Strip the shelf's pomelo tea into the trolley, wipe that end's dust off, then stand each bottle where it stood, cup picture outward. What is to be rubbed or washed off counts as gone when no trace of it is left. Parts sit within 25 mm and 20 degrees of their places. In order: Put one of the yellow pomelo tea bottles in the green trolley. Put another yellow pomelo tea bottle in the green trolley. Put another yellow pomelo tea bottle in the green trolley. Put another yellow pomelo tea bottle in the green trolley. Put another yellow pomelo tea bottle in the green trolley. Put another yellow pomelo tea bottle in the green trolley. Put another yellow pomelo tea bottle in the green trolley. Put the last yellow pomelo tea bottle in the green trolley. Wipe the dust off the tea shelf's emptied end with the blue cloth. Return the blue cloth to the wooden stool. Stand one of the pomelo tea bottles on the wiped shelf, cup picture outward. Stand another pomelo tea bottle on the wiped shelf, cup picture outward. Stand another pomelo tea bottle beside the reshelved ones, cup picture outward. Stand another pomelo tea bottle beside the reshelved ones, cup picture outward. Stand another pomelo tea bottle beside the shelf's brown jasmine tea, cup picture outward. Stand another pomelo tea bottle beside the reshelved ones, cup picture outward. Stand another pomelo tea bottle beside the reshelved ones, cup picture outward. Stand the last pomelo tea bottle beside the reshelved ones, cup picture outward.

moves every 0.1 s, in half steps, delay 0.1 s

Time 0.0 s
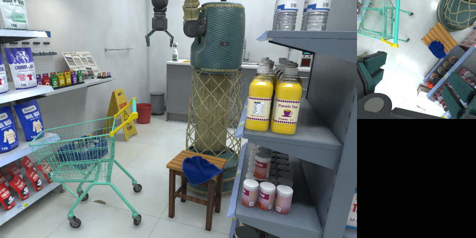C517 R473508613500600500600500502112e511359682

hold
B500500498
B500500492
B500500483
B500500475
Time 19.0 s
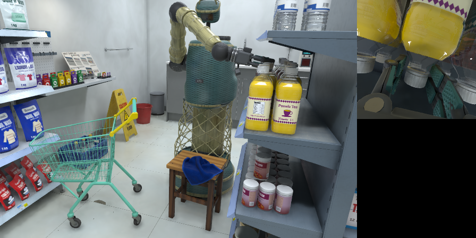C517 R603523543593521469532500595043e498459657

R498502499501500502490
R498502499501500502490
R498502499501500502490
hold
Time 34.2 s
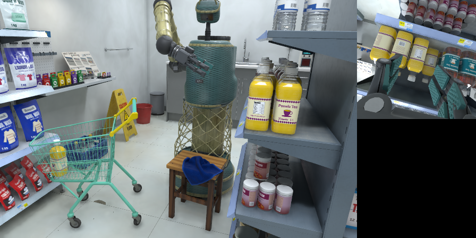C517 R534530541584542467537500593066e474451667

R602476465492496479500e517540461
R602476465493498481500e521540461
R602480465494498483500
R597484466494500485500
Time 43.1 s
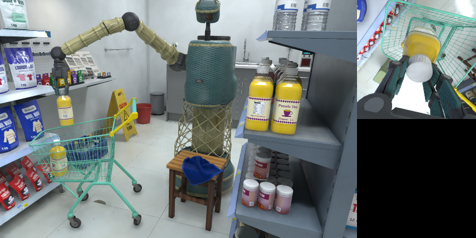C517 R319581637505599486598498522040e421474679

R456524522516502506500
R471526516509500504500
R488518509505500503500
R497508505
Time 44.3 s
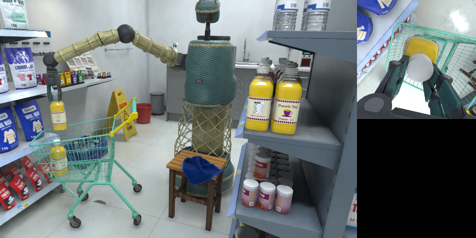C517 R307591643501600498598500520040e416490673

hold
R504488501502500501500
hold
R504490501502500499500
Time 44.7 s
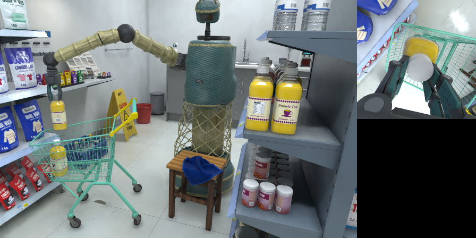C517 R307590643501600498598500520040e416490673

hold
R502496499
R501508498500500500500
R503528497498500499500
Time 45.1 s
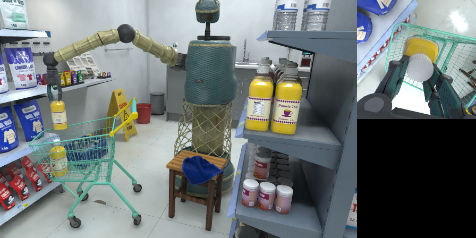C517 R307591643501600498598499520040e416491673

R503548497496500499500e483520505
R503568497496500499500
R503582497498500499500
R503590497
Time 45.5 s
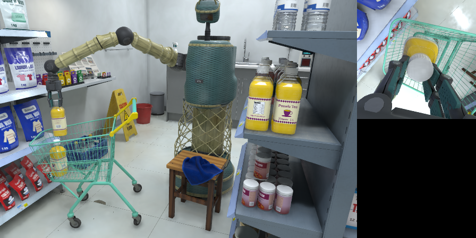C517 R307603642501600494598500520040e413495674

R502592499e478560495
R502590501
R503590503
R502592501
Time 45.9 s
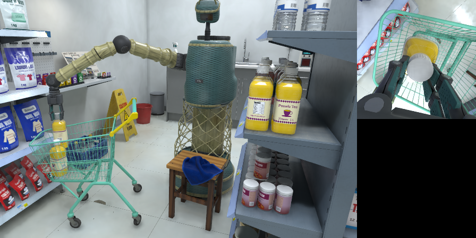C517 R307625642502600494598500520040e409509672

R502590501e483564505
R504580501e483558506
R504566501e490554503
R504548499e494544502
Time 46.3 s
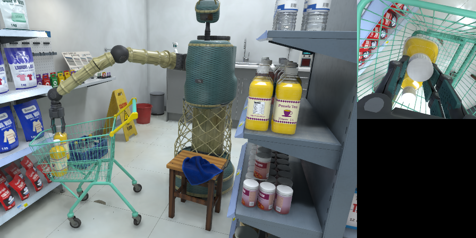C517 R307646642502600494598499520040e405524673

R502530499e497530503
R502516501e496522501
R502512501e500516500
R502502501e499508498
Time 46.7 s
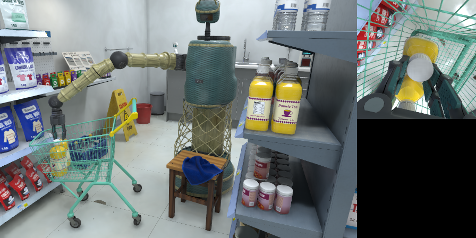C517 R307656642502600494598499520040e403532673

R502498501e503502497
R501498502500500500500e502500499
Re501498498
hold
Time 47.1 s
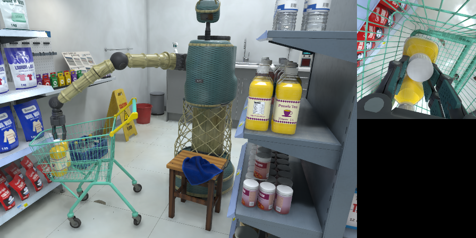C517 R307657642502600494598499520040e403533673

hold
R500504500498500501526
hold
R500504500
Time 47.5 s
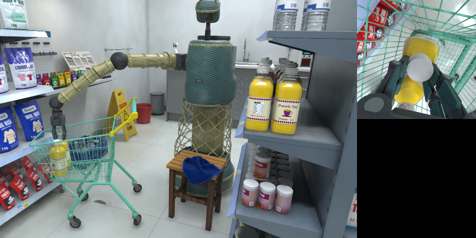C517 R307657642502600493598500520040e403533673

hold
hold
hold
R502498499
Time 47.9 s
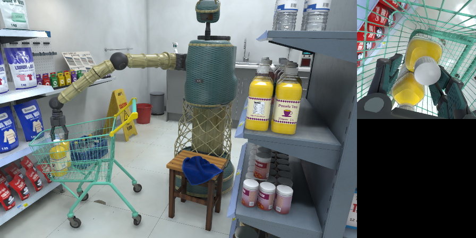C517 R307658642502600493598500520066e403533673

R502490499
R502476499
R502452499
R502430501
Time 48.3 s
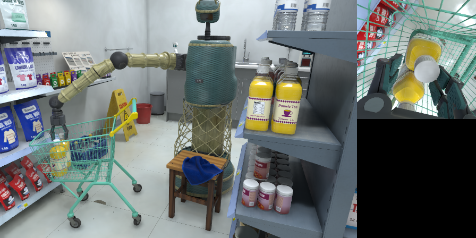C517 R307655642502600493598500520066e403531673

R507410496
R514398490e523422492
R535404474502498499500e537418484
R554418463504496499500e553426472
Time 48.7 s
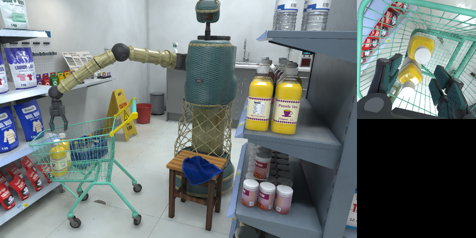C517 R309635640501600492598500520066e410512670

R569434449504494499500e563438463
R576444443504494499500e565444464
R580448442502492499500
R582448441502492499500
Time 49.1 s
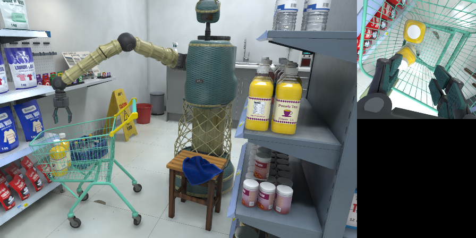C517 R322622631501600494597500523066e420502664

R582446441502492499500
R583448439502492499500e568454474
R584450441499492498500e565454481
R582448441499492498500e566458483
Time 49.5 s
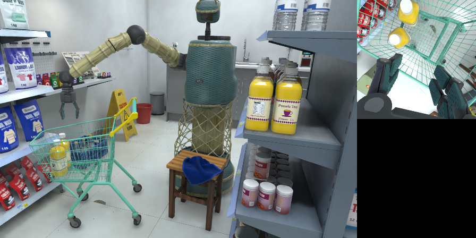C517 R342610616501600495595500530066e439488657

R580448444499492498500e566460485
R582448443499490498500e565462487
R583450445498490499500e563464490
R583452445498490499500e563464494
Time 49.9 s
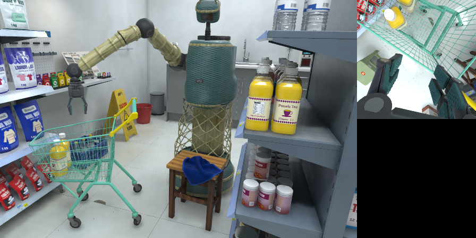C517 R360599604502600494593500536066e454480654

R583450445498490499500e559464497
R583450447497488497500
R586452449495488497500
R586454449495488497500
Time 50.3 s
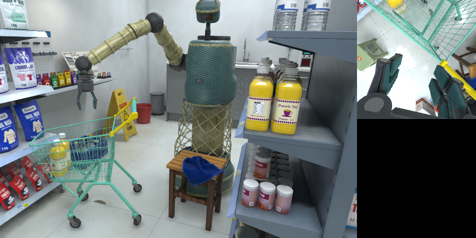C517 R376589593504600492590500543066e464474653

R586452449495486495500e547470506
R586452449492486494500e540468512
R586454451492486494500e540468512
R588454450492484494500e538470513
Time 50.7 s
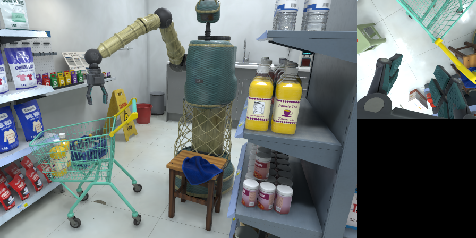C517 R397578581508599487585500552066e478465655

R591456451492482492500e535472514
R589456454489482490500e531474515
R592458455487480491500e525472518
R596458454487480489500e518472520
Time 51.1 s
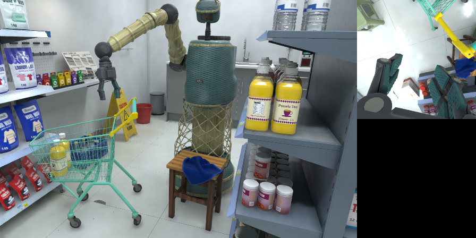C517 R414570572514598483578500562066e484461657

R596458456486478487500e511474518
R595460459486478485500e506476517
R595462459487480483500e502480516
R595462459487482483500e499486513
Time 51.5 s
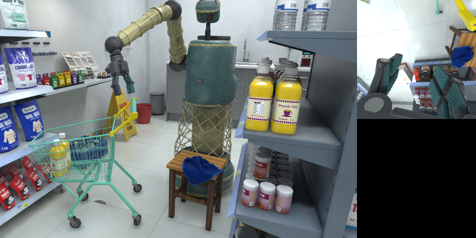C517 R435561562525594477567500574066e489455661

R597464458487482481500e499488513
R597464458487484481500e496490509
R597464458487486481500
R597464458486486479500
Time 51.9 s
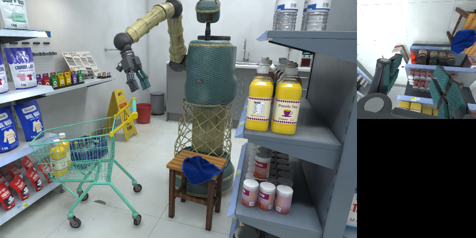C517 R457553553540587472557500582066e490453663

R597466458486488479500
R597466458486490479500e492502500
R598468458488490478500e489506497
R597468458488490478500e492510492
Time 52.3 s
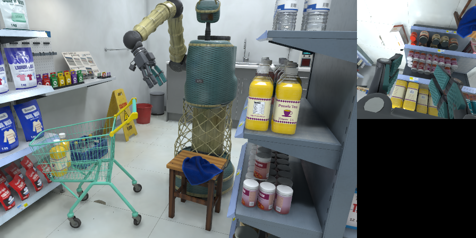C517 R481544542557576469548500587066e490453663

R597468458488492478500e495512489
R598468458490494476500
R598468458490494476500
R597470458488494476500
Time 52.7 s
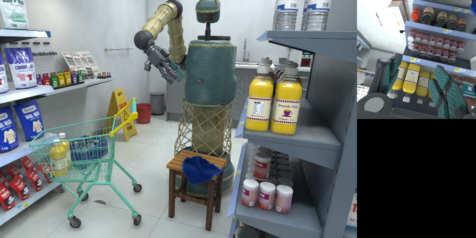C517 R500538534568565467543500590066e490455661

R597470458488496476500e497522482
R598468458490496476500e497526480
R597470458490496476500
R596472456490498476500
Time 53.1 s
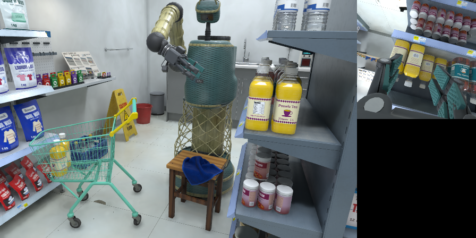C517 R521531525579550466540500592066e491460657

R598472456489498474500
R598472458489498474500e486544471
R597476458490500478500e484546471
R593476459491500480500e509548471
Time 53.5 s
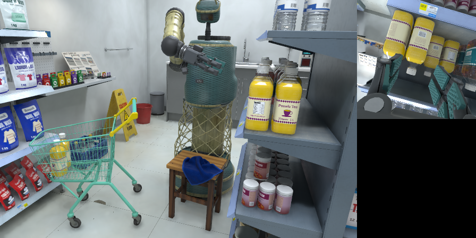C517 R546525515588531465537500593066e492471649

R592484464494500485500e525548471
R583492468496502491500e516544475
R556498477e508532483
R532500488
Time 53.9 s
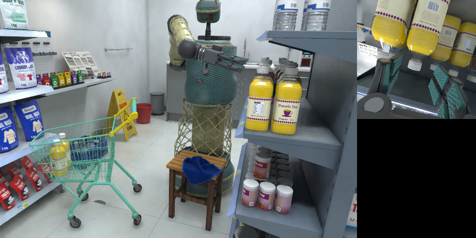C517 R564522508591522464537500593066e496478645

R515498494
R505500497
hold
hold
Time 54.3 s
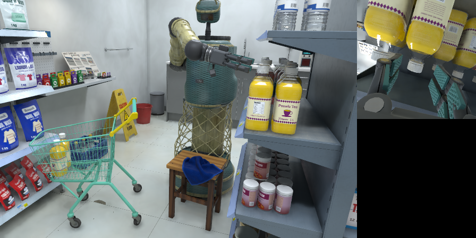C517 R568522506591521463537500593066e498481643

hold
hold
R498500501
R496502501
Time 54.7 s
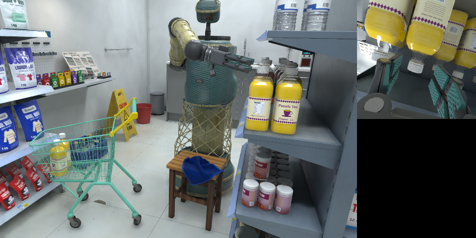C517 R568522506591521463537500593066e498481643

R496504501
hold
hold
hold
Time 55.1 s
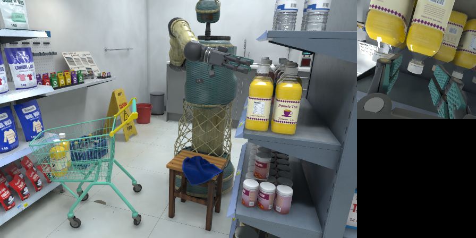C517 R567523506591521463537500593066e497481643

R508500498
R519502493
R536504488e511524487
R547504483e512536482
R547504482e522538482
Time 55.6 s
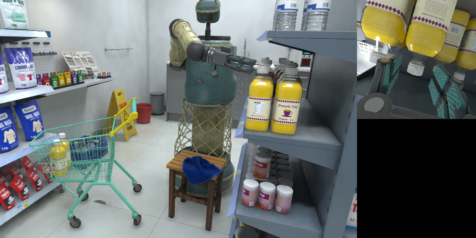C517 R572523505591521463537501593066e499484642

R543502483e523536484
R534498487e513528488
R525498491e508522492
R512500497e504510493
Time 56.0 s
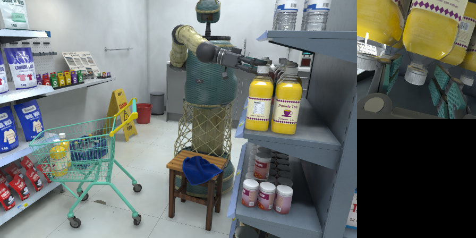C517 R581523501591521464537501593066e504493638

hold
hold
hold
R500498500500500500460
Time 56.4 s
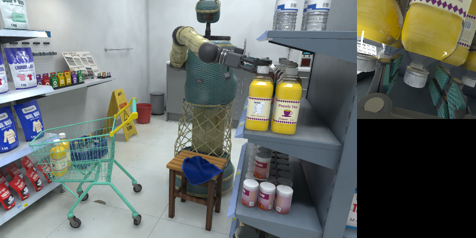C517 R582523501591521463537500593066e504493638

R500498500500500500460
R500500500500500500460
R500500500500500500460
R499502498500500500490
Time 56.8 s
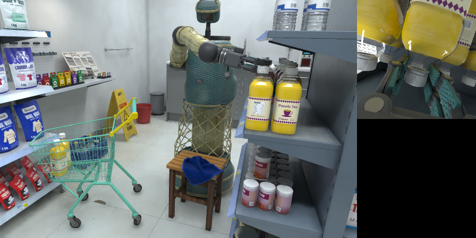C517 R582523501591521463537500593040e504493638

R500504500500500500490
R500502500498500501490
hold
hold
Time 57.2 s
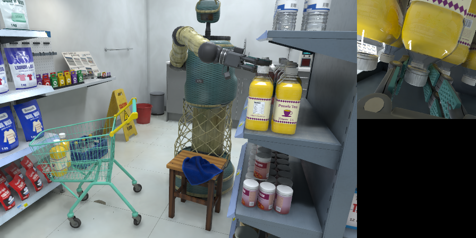C517 R582523501591520464537500593040e504493638

hold
hold
R500496500
R496490501
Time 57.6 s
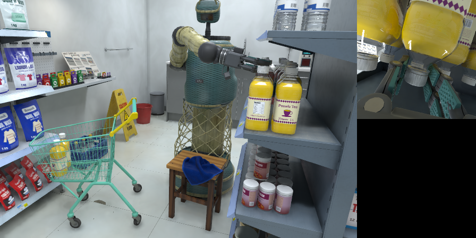C517 R582523501591520464537500593040e504493638

R481486507
R462484514
R440484522
R427484528e441458520
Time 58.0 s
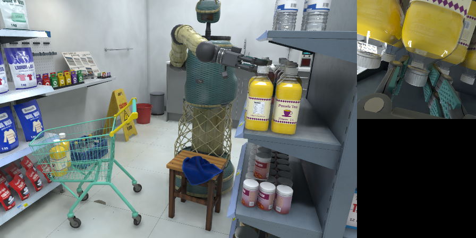C517 R578522502591521463538500593040e501490639

R413488531e428456525
R404490536500498500500e427458528
R399490539501498502500e429458529
R399494541e431462530
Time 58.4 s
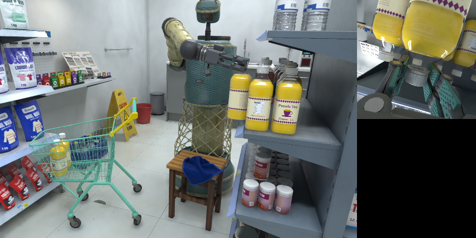C517 R558521509591521463538500593040e483478646

R401502547502496506500e438462533
R402512551503494510500e447464533
R402516553504494514500e452466531
R405518556504492515500e459468533
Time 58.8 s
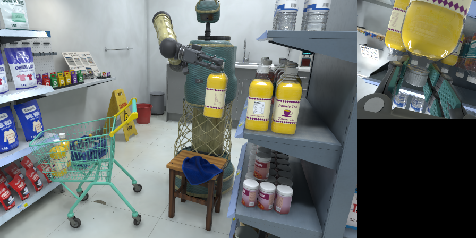C517 R536524519590527466535500594040e471470654

R407518555504492515500e463470532
R409522555505492517500e466472529
R409522555505492517500e468474529
R409522555504492515500e470478528
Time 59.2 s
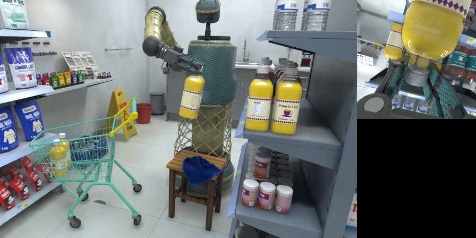C517 R515530531588540472531500595040e463463661

R409520555504492515500e472478528
R409522557505492517500e474480527
R407520555503492518500e476480527
R407522555503492518500e477482525
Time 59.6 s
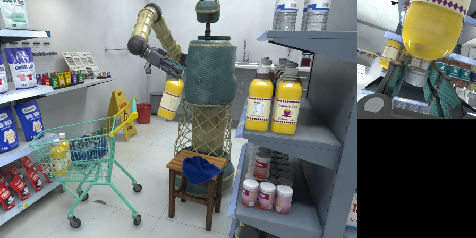C517 R498535541584549477526499596040e458460665

R407522555505492519500e479484524
R408522557505492519500e481486523
R407520555503492520500e483486523
R407520555503492520500e485486521
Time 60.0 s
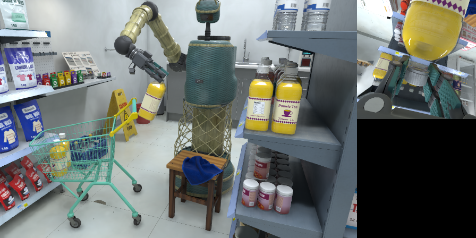C517 R475541554578560483521500598040e451456672

R409522555505492519500e501484512
R407522555505494519500e516484506
R409522555503494520500e514486507
R408520557503492520500e520488499
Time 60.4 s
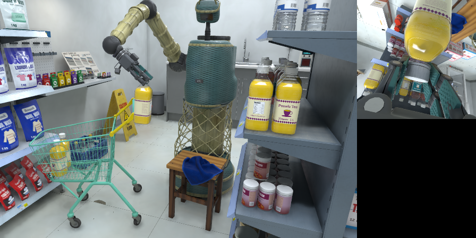C517 R455548566571570488516500599040e451454675

R406520558503492520500e521490494
R407522555503492520500e523496492
R409522555503492520500e518500491
R409522555503494520500e523504484
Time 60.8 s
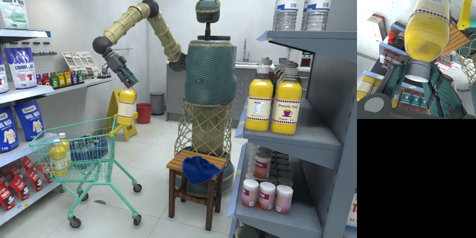C517 R437553577562578493511500599040e454452674

R409520555503494520500e515504488
R409520555503492520500e513508486
R407522555501492520500e512510482
R407524555501492520500e515514478
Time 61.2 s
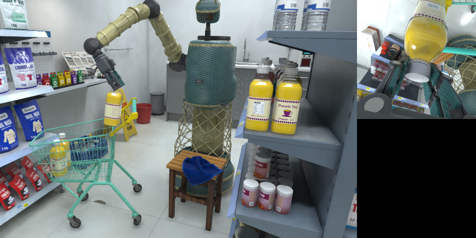C517 R417559589552585497506500600040e456454672

R407520555503494520500e512518476
R409518555503494520500e502516483
R407520555501492520500e503520481
R407520555499492521500e498520484
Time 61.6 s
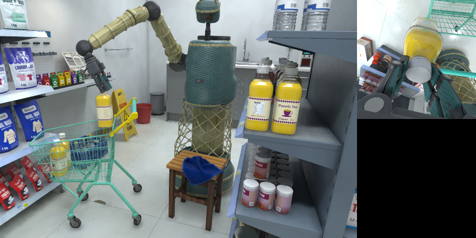C517 R397566600541591500502500600040e456457668

R409520555501494520500e484516494
R409520557501494520500e485520490
R407520555501494520500e489528482
R408520553501492520500
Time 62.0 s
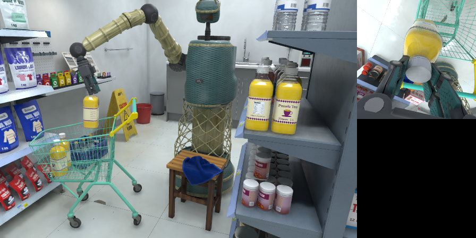C517 R374573614528596501496500600040e452464665

R409520555499492521500
R408520557499494521500e474524494
R407518555499494521500e480532487
R414518549499494521500e475528492
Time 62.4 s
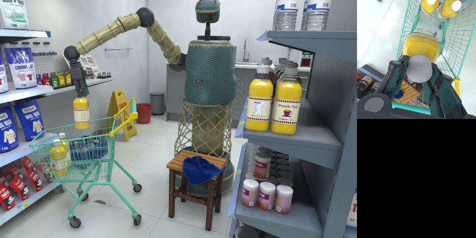C517 R356578625517599501491500600040e447468665

R425520546499494519500e469520502
R436520541500496515500e469518506
R454524529499496513500e474518503
R471524516e483516498
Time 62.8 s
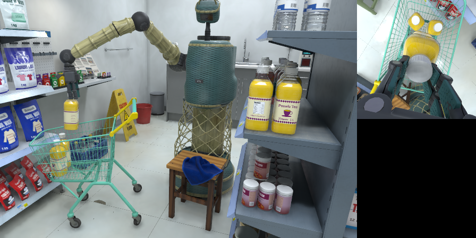C517 R338586635506600501487500599040e438474666

R486516508500498506500e491510498
R495506503e499506496
R501498502501500504500e501502498
Re504496499
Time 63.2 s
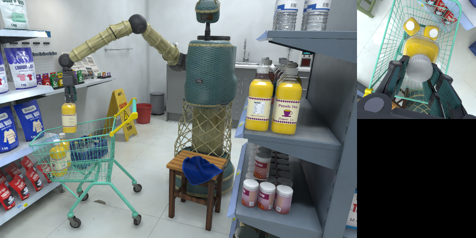C517 R335591637503600500486500599040e436476665

R504490499499500504500
hold
hold
hold
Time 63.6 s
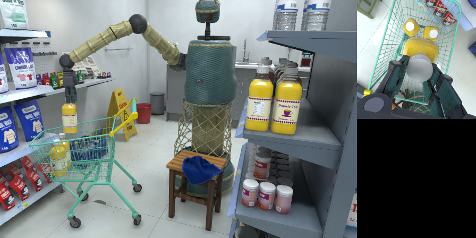C517 R335591637502600500486500599040e436476665

hold
R502488501
R504486501
hold
